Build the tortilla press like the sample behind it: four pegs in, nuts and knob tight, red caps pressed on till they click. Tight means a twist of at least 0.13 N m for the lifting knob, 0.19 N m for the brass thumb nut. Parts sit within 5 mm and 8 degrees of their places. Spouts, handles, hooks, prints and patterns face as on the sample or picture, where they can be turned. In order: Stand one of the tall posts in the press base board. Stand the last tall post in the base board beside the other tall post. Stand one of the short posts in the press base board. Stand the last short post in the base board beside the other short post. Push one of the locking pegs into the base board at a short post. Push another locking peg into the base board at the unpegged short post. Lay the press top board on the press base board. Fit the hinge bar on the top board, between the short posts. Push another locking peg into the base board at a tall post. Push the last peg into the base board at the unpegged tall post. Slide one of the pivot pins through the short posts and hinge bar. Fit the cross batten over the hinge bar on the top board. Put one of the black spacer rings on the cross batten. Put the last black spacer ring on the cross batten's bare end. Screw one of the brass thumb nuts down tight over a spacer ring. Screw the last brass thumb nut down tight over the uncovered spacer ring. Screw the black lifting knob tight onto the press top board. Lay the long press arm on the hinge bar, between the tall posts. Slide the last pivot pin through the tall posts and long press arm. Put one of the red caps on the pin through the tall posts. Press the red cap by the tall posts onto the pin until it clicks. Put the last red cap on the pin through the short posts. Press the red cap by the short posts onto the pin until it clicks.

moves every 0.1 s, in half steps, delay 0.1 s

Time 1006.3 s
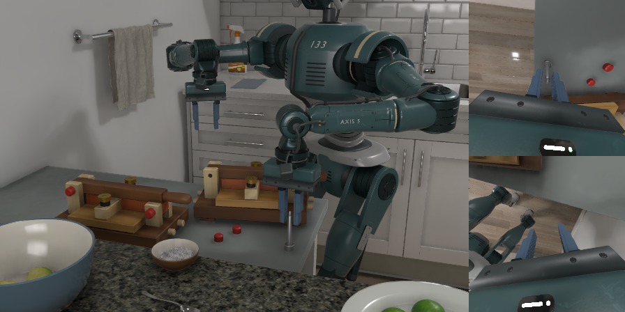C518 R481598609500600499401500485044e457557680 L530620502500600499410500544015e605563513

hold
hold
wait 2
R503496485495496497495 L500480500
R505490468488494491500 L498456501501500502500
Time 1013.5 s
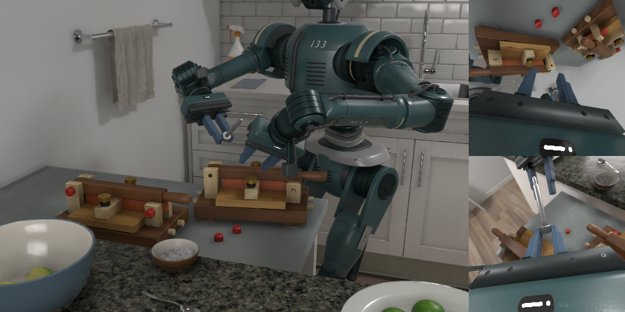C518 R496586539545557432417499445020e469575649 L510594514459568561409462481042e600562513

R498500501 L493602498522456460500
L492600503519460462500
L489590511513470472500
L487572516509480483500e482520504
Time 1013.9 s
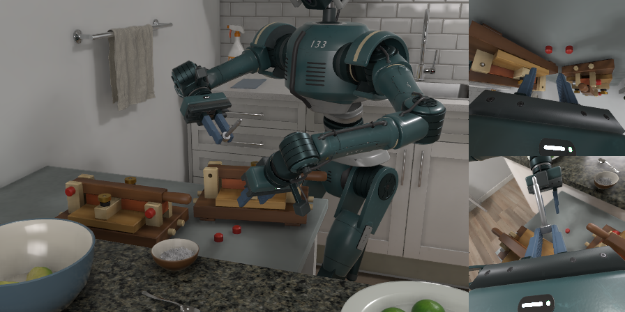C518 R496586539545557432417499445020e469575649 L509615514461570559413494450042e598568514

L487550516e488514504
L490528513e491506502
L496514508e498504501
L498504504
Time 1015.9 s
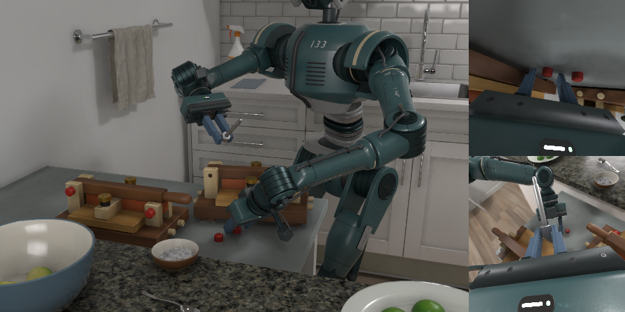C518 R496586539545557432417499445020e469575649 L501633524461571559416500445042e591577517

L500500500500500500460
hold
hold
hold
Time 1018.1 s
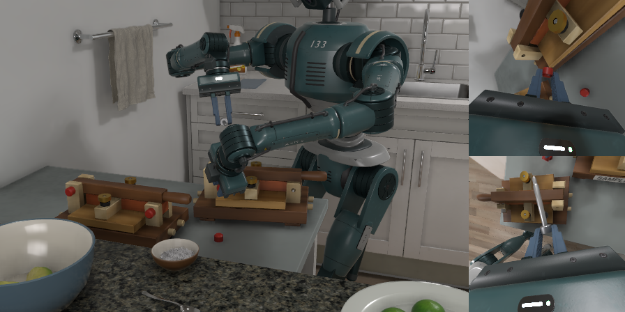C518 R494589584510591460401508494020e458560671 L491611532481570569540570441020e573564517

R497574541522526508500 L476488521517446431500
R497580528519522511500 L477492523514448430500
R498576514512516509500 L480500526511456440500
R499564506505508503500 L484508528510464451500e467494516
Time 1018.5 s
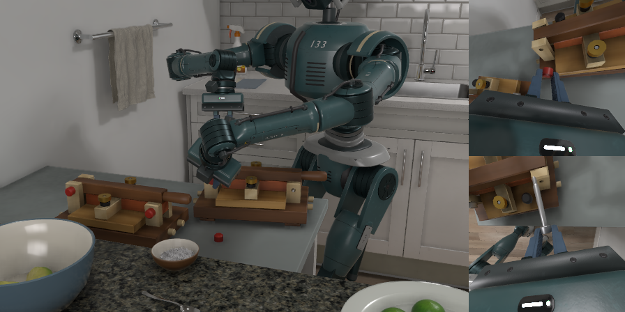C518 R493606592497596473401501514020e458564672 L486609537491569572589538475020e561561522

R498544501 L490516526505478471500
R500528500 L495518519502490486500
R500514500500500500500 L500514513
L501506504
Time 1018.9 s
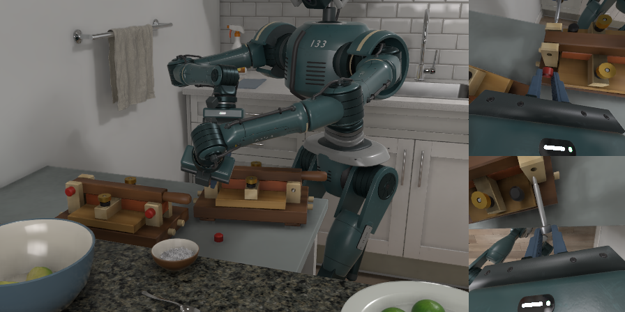C518 R493613592496596474401500515020e459567673 L484612541493568573596525485020e559561523

R500500500
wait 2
R500500497
R499500493502502499500
R500500490
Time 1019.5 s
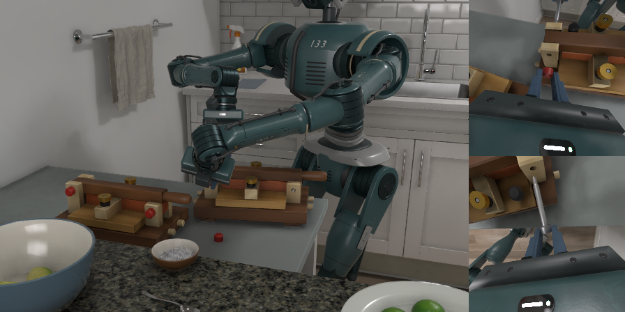C518 R493613592496596474401500515020e459567672 L484613541493568573596526485020e559562523

R499500488
R497500487
R496500485
R496500482
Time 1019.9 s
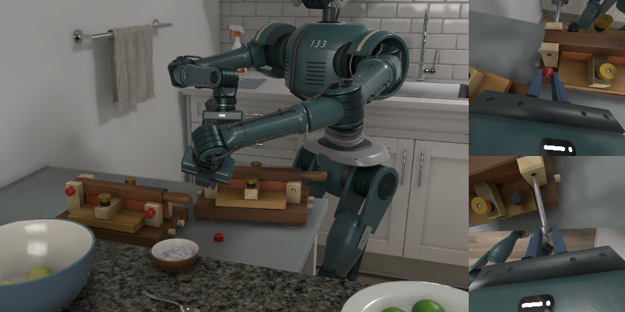C518 R493614590497597475401501516020e460567670 L484613541493568573596526485020e559562523

R497500480
R497498477
R497498477
R497500480
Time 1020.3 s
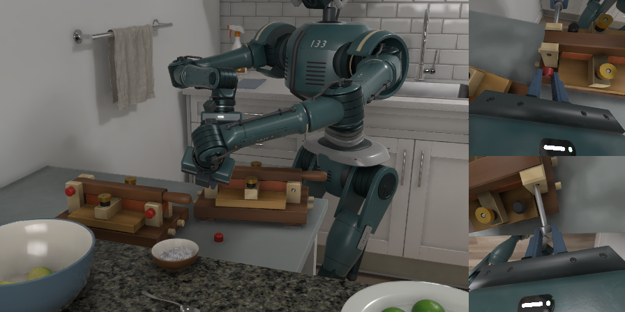C518 R492613585497597475401501516020e460567667 L484613541493568573596526485020e559562523

R498500484
R499500488
R498500491
hold
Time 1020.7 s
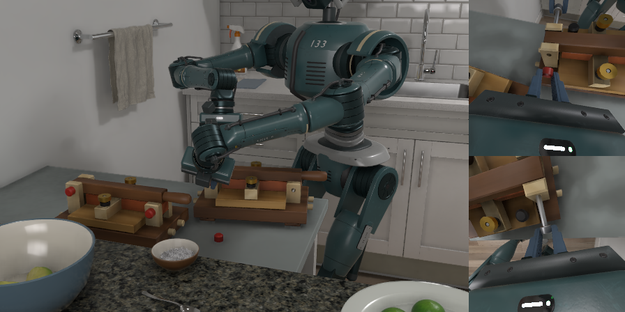C518 R491614582497597475401501516020e461567664 L484613541493568573596526485020e559562523

hold
hold
R499500486
R498500471
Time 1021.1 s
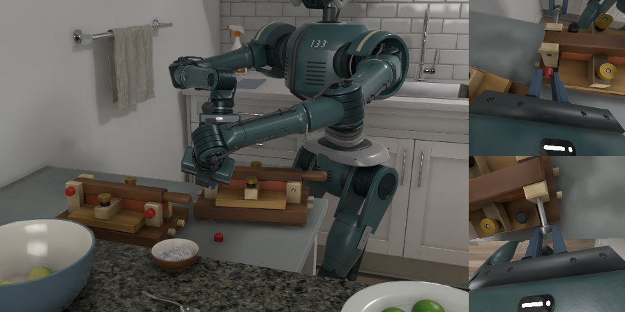C518 R491614581497597475401501516020e461567663 L484613541493568573596526485020e559562523

R496500462
R494500464
R494500467500498500500
R495500471
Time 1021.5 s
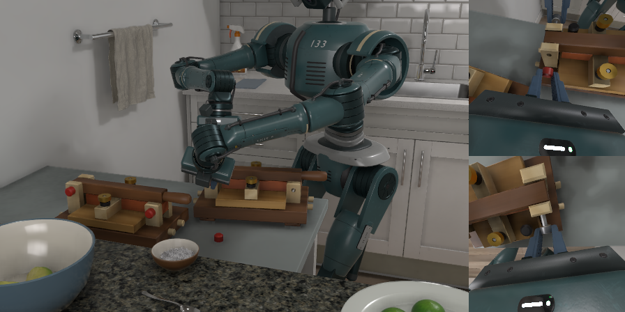C518 R490614573497597475401501515020e464567657 L484613541493568573596526485020e559562523

R497500480
R499500488
hold
hold
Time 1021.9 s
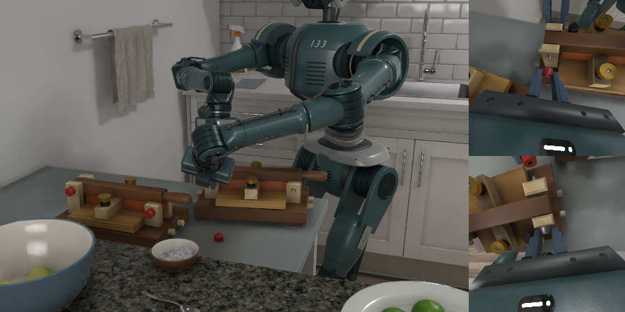C518 R489614570497597475401501515020e464567654 L484613541493568573596526485020e559562523

hold
R502500499 L501500507
L501500514
R500500497 L502500516
L501498514
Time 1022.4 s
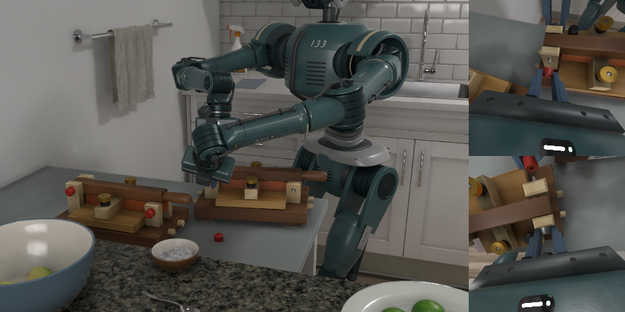C518 R489614570497597475401501515020e465566654 L485613543493568573596526485020e559562523

L501498514
R500500500 L501500512
L503500510
L503500510
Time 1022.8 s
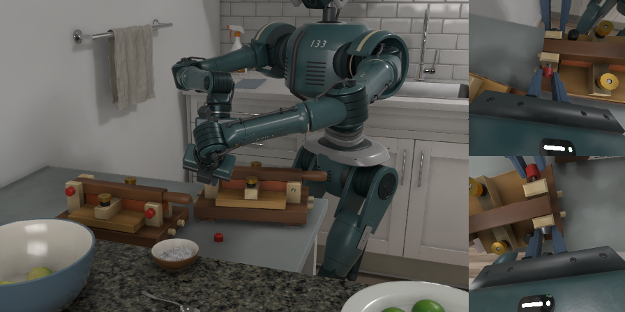C518 R489614570497597475401501515020e465566654 L485613546493568573596526485020e561562522

L501500512
L500500510
L500500510
hold
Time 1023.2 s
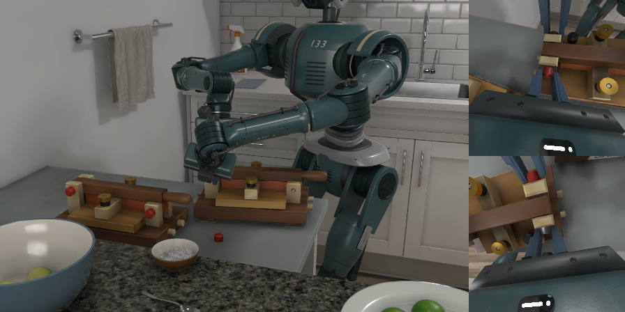C518 R489614570497597475401501515020e465566654 L485613548493568573596526485020e562561522

L501500507
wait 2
R499500493498500501500 L499502508504502499500
R500500490496500501500
R499498488 L499502511
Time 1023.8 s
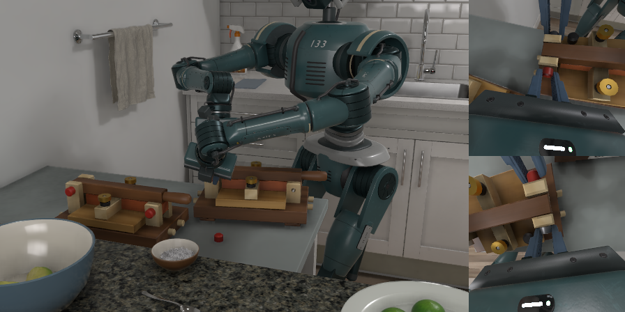C518 R489614570497597475401500515020e465566654 L485613548493568573596526486020e562562521

R499498488 L500502516
R499498488
L501502517504504499500
hold
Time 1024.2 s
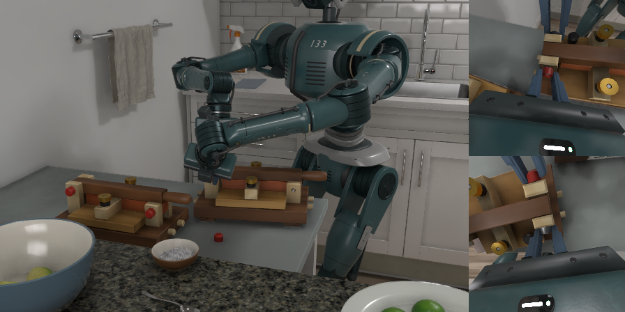C518 R489614570497597475401500515020e465566654 L485613548492568573596526486020e562562522

hold
R500500490 L500502513
R499500493 L499502508502500499500
R500500497497500500500 L500500503500500500500
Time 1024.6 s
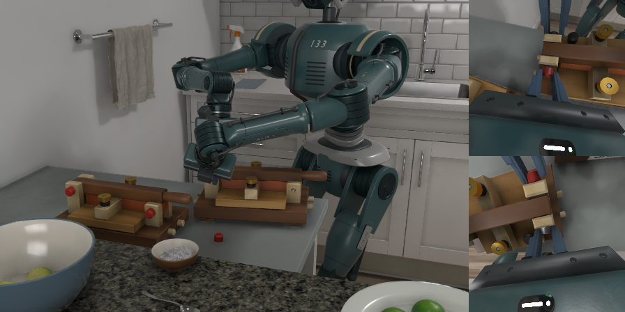C518 R489614570497597475401500515020e465566654 L485613548493568573596525485020e561562522

R500500500500500500500 L500500500
R501500502 L500500497500500500500
L499500496
hold
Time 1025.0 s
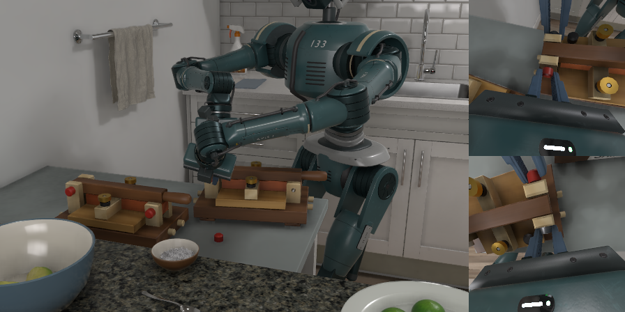C518 R489614570497597475401500515020e465566654 L485613547493568573596525485020e561562522

R500500503502500499500
hold
hold
R500502500
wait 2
R499500493498498501500 L502502509
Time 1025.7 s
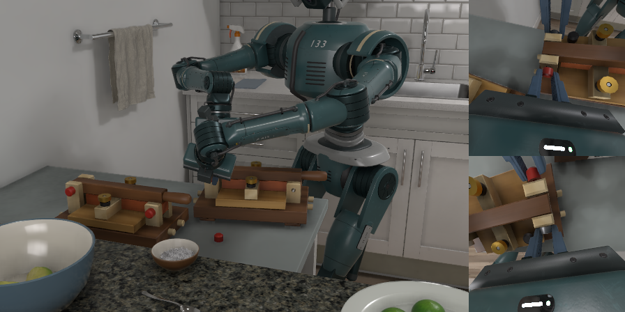C518 R489613570497597475401501516020e465566654 L485612547493568573596525485020e561562522

R497500487496498501500 L502504519503502500500
R499498486496500501500 L500504520504502499500
R499498483493500501500 L500504523506504498500
L500504526
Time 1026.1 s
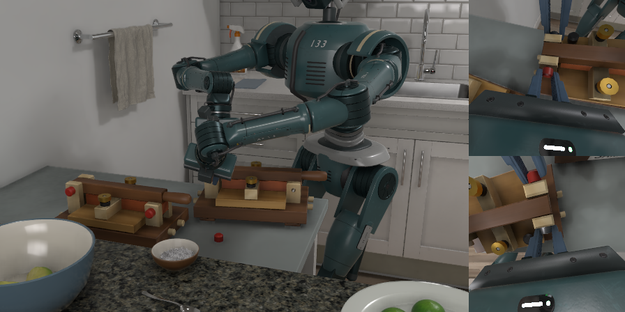C518 R489614570497597475401500515020e465566654 L485613548493568573596525486020e561562522

hold
L501504527
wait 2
R498498481 L502504529
R497498480 L502504532
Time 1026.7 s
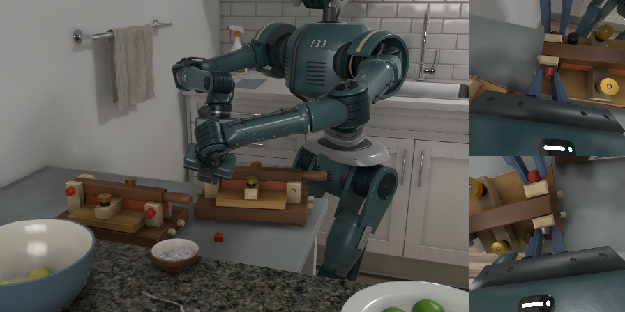C518 R489614570497597475401501515020e465567654 L485613548493568573596525486020e562562522

R497496480491500502500 L500504533507506499500
R497496480 L500504533
R497496480 L502504534
L502504534
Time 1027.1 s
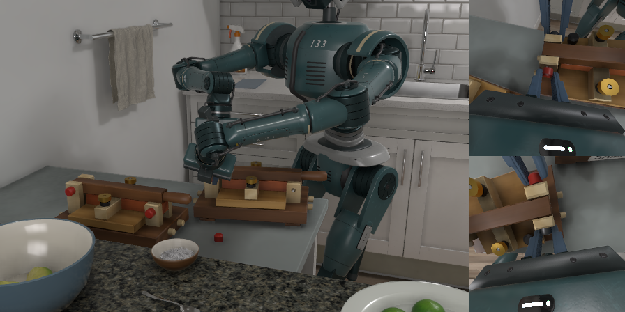C518 R489614569496597474401500515020e465567654 L485613548493568573596526486020e562562522

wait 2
R499496486494500499500 L503502526504504499500
R498498491497500500500 L502502519502502499500
R499498496498500501500 L500500510
R500500500500500500500 L500498503500502500500
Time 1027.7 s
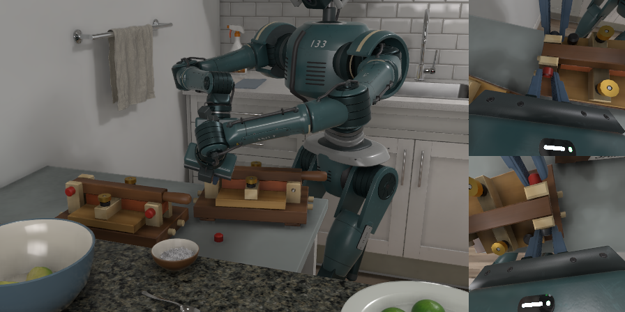C518 R489614570497597475401501515020e465566654 L485613548493568573596525486020e562562522

R500500503 L499498498500500500500
L500498497
L500500497
L500500497
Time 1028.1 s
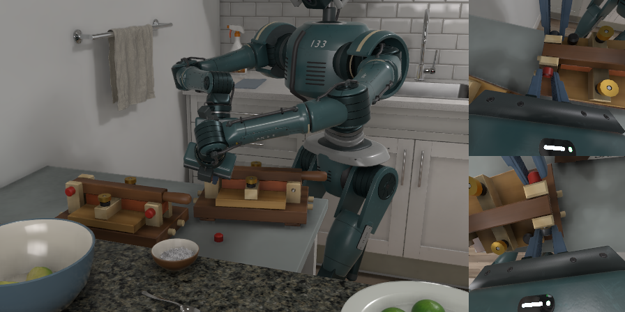C518 R489614570497597475401501515020e464567654 L485612548493568573596525486020e562562522

hold
hold
hold
L500500503
R500500497 L499500506
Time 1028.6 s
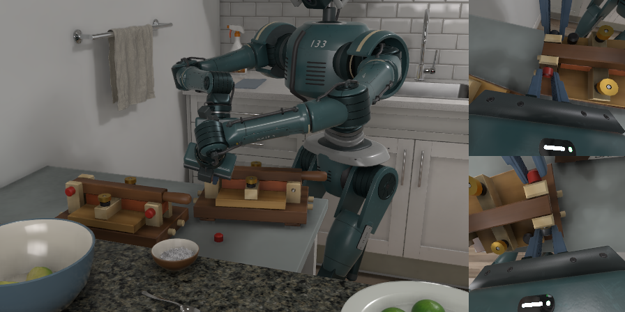C518 R489614570497597475401501515020e465567654 L485612548493568573596525486020e562562522

R499500496 L501502507
Le499494498
L501500504503502500500
hold
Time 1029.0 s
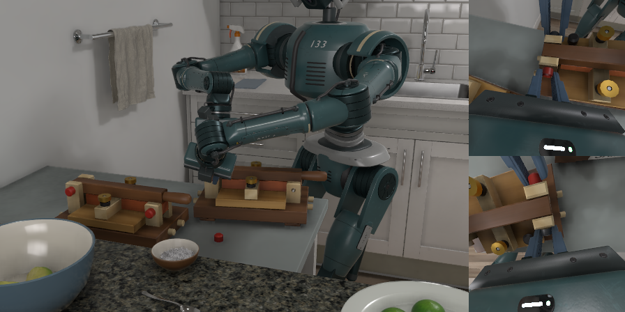C518 R489614570497597475401501515020e465567654 L485613548493568573596525486020e562562521

hold
L500500503500500500500
R500500500500500500515 L498500501500498500516
hold
L499500498
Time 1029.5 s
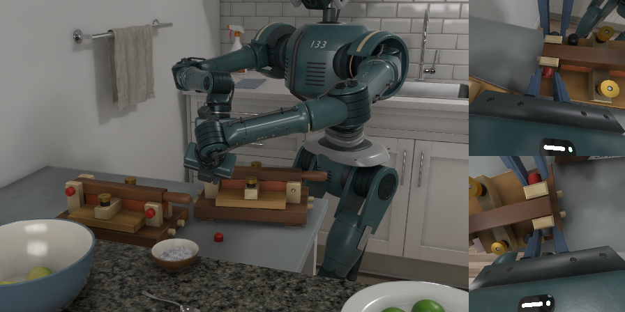C518 R489614570497597475401501515032e465567654 L485613549492568573596526486032e562561521

hold
hold
hold
R502478506 L501482482
R501456512502504499500 L507464461
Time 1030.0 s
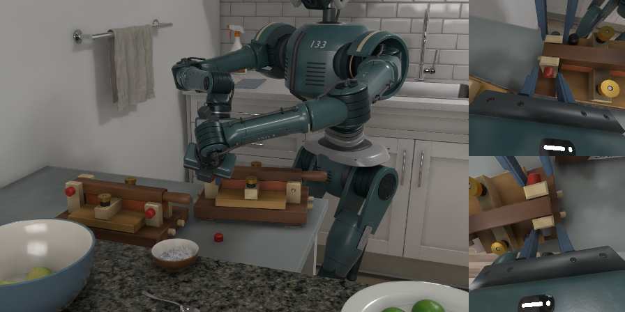C518 R489613570497597475401501515035e464566654 L485612548493568573596525486036e562561521

R500450510503526495500 L529454444490500500500
R501458504507550487540 L553458435479500496500
R501468494510566484540 L569468435466500496500e568450470
R499476488510574484540e509492480 L575480443459500497500e577448472
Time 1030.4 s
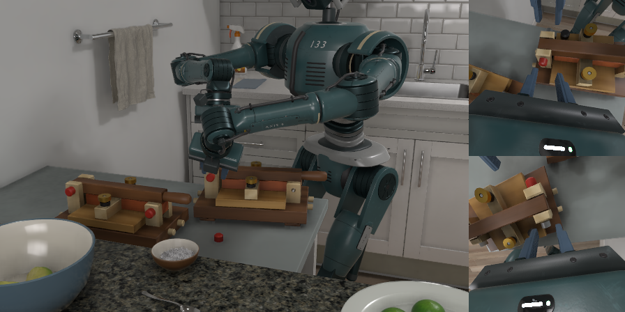C518 R490605571497598478406505532035e464563653 L491604538493573568596524485036e567556518

R496486482510576487540e517490466 L581488451456500496500e584454477
R497494477511576489540 L584490454455500495500e582460484
R497500474511576489540 L584490454455502495500
R497506477511576491539 L584492454455502495500
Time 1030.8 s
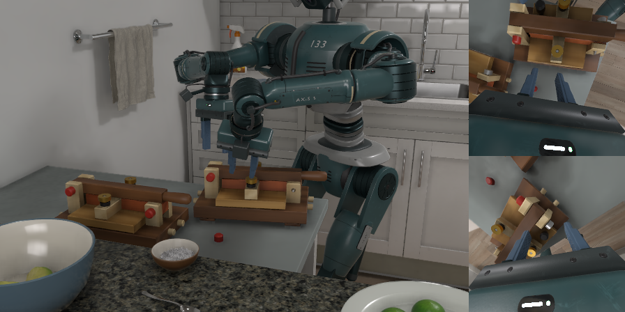C518 R489601568498599487437509577071e468560646 L507601527495590542596516479036e584546514

R497506477511576494500 L585490456455500495500
R499508476511574494500 L585490456458500495500
R497508477509564495500 L581490461466500496500
R497510480508552497500 L571492467476500496500
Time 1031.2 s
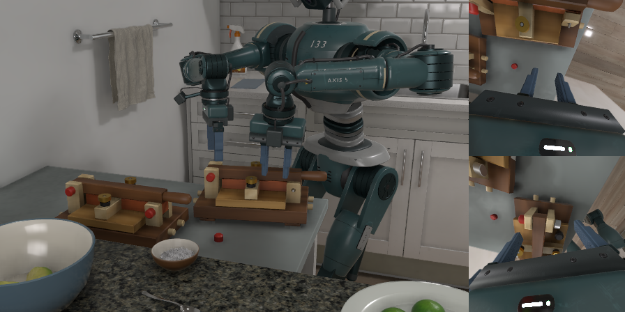C518 R489602563499600496487504599107e473560638 L525599517498599511597505475036e601543513

R498512484506534501500 L553492476
R499514488503518500500 L533496487
R499510493 L518498494
R499506496500502500500 L506498498
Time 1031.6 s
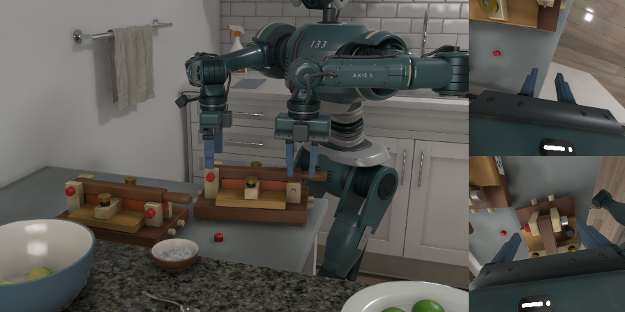C518 R488605559500600500515500599110e477560633 L537598512499600500597501475036e612544514

L502498499
hold
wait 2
R498502501
R498504501
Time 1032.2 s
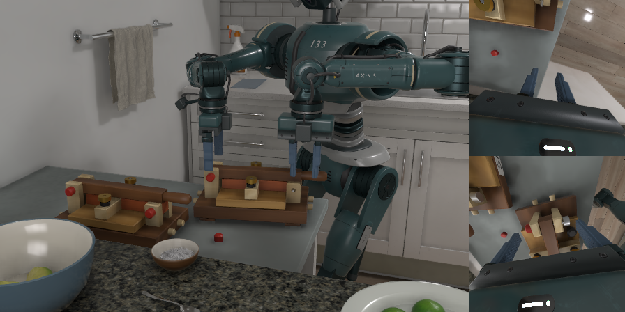C518 R488605559500600500516500599110e478561633 L538597511499600501597501475036e613544514

R498510501498498501500
R499514498
R499518498
R500520500
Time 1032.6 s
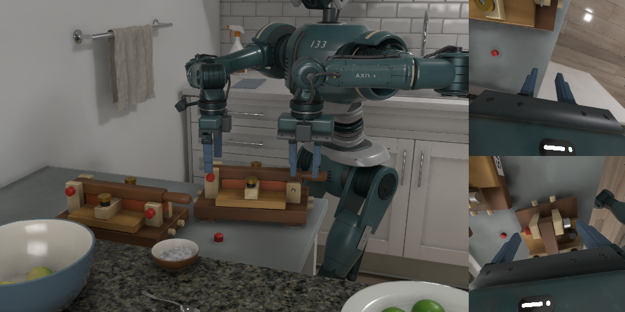C518 R488607559499600500515500599110e477562633 L538597511499600501597501475036e613544514

R501522502
R500520500
R500518500
R500516500
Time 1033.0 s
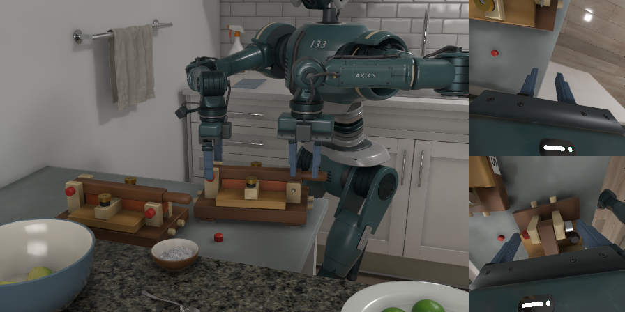C518 R488612559500600500515500599110e477564634 L538597511499600501597501475036e613544514

R500510500
hold
R500500500
R500500500500500500496
hold
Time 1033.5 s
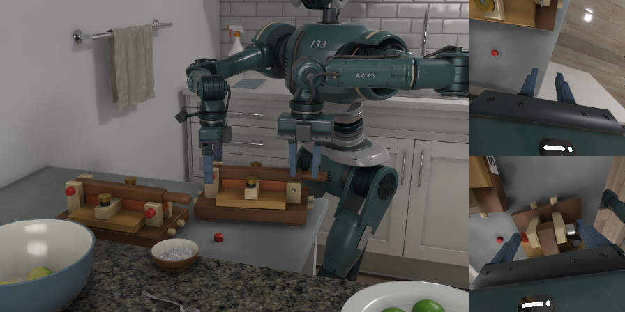C518 R488614559499600500515501599110e478565634 L538597511499600501597501475036e613544514

hold
R500500500500500500496
hold
R500500500500500500496
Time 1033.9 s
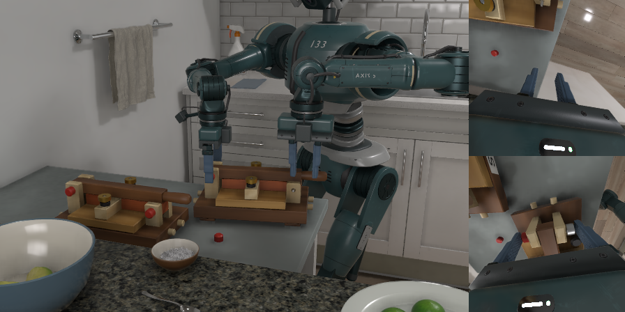C518 R488614559499600500515501599102e478565634 L538597511499600501597501475036e613544514

hold
R500500500500500500496
hold
hold
hold
R500500500500500500496
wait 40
R500500500500500500460
hold
